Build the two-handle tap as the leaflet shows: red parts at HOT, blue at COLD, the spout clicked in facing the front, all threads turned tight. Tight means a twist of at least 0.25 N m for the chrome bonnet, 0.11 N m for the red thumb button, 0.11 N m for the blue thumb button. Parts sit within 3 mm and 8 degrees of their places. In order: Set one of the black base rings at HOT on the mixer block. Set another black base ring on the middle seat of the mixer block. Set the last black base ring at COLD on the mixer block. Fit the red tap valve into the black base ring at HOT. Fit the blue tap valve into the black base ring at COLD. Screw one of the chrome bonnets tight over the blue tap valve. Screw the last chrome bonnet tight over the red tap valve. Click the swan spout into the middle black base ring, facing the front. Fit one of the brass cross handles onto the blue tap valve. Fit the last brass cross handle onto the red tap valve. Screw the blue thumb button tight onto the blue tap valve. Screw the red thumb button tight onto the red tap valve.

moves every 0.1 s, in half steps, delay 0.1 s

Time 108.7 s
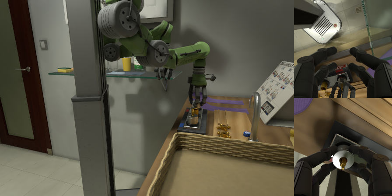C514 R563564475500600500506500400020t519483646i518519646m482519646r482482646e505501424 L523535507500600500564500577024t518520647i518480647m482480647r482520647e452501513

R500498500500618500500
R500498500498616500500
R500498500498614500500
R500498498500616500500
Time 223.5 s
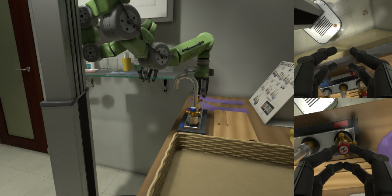C514 R566554472500600501555500584019t518484647i518520647m482506642r482494643e506503425 L501535492500600500564500577024t518520647i518480647m482480647r482520647e430500497

R484500491500598500500
R487500494500576500500
R491500497500542500500
hold
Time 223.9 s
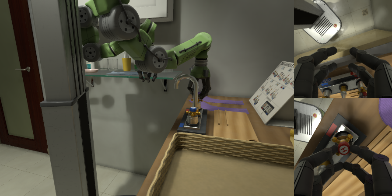C514 R563554470500600501596500527019t519485647i518520647m482506642r482494643e503506423 L501535492500600500564500577024t518520647i518480647m482480647r482520647e430500497

R498500498500502500500
hold
hold
R500500498498494500500t500509496i501486495m500496498r500504498
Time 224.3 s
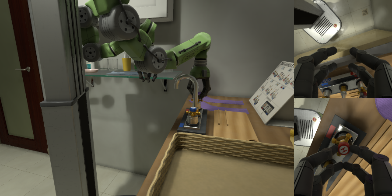C514 R563554470500600501598500521019t519484647i518520647m482506642r482494643e503506423 L501535492500600500564500577024t518520647i518480647m482480647r482520647e430500497

R502500498498484500500t500503499i500495499m500499500r500501500
R506500499498462500500t500499500i500501500m500501500r500499500
R508500501500438500500t500499500i500501500m500501500r500499500
R511500504500412500500t500499500i500502500m500502500r500498500
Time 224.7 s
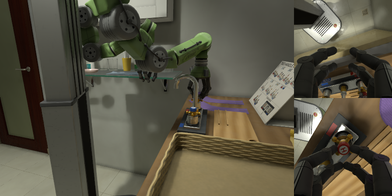C514 R564554470500600500592501540022t519483647i518521647m482507643r482493643e504506424 L501535492500600500564500577024t518520647i518480647m482480647r482520647e430500497

R512498508500394500500t500498500i500502500m500502500r500498500
R510498512500386500500t500494500i500505500m500508501r500492501
R509496515502384498500m500511502r500489502
R503498516502382500500i500502500m500511503r500489503
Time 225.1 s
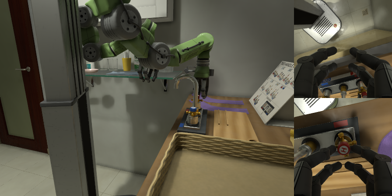C514 R567554472500600499538501592030t519478647i518525647m482512643r482488644e506503426 L501535492500600500564500577024t518520647i518480647m482480647r482520647e430500497

R499498516500382500500i500499499m500508502r500492502
R497498517500384498500i500497500m500505502r500495502
R493498516500382498500r500497501
R488500512500382500500
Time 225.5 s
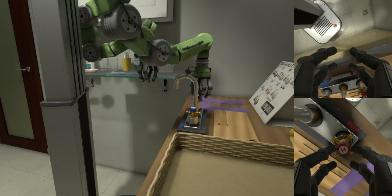C514 R567554476500600500464500593032t519476647i518525647m482522646r482479646e507500428 L501535492500600500564500577024t518520647i518480647m482480647r482520647e429500497

R486498511500384500500m500501500r500499500
R483498507500384500500
R480498503500382500500
R480498502500382500500
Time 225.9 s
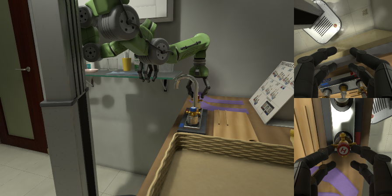C514 R564554479501600500403501522031t519476647i518523647m482523646r482477647e506499428 L501535492500600500564500577024t518520647i518480647m482480647r482520647e430500497

R481500497500384500500
R482498493500384500500
R482498489500384500500
R483500485500382500500
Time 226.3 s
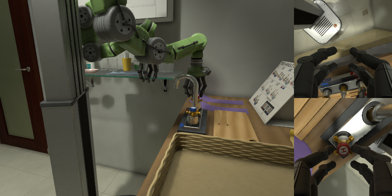C514 R560554478500600500419500441031t519476647i518523647m482523646r482477647e503499427 L501535492500600500564500577024t518520647i518480647m482480647r482520647e430500497

R487500482500382500500
R493498481500384502500
R497498480500384502500
R500498480500382500500
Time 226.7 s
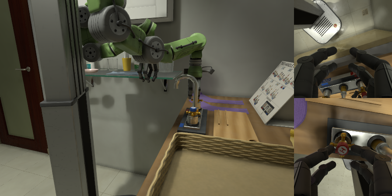C514 R558554475499600500493500400031t519476647i518523647m482523646r482477647e501498424 L501535492500600500564500577024t518520647i518480647m482480647r482520647e430500497

R503500481500382500500
R507500482500384500500
R509498484500386500500
R510498488500402500500
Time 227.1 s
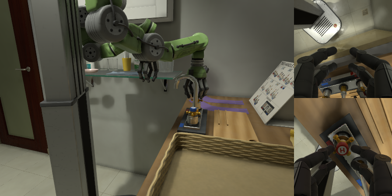C514 R560554471499600500571500429031t519476647i518523647m482523646r482477647e500495423 L501535492500600500564500577024t518520647i518480647m482480647r482520647e430500497

R507498493500424500500
R503498495502458500500
R500500498500484500500
hold
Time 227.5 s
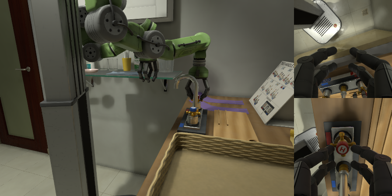C514 R561554470499600500595501469031t519476647i518523647m482523646r482477647e501493422 L501535492500600500564500577024t518520647i518480647m482480647r482520647e430500497

Re498478498
Re498482498
hold
hold
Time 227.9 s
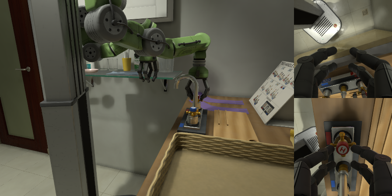C514 R561554470499600499595501469031t519476647i518523647m482523646r482477647e501491422 L501535492500600500564500577024t518520647i518480647m482480647r482520647e430500497

R498498498502508498500t500504500i500496500m500498500r500503500
R496498499502518498500t500506500i500494500m500492500r500508500
R492500501502536500500t500506499m500490500r500505500
R491500504500558500500i500494500m500495500r500505500
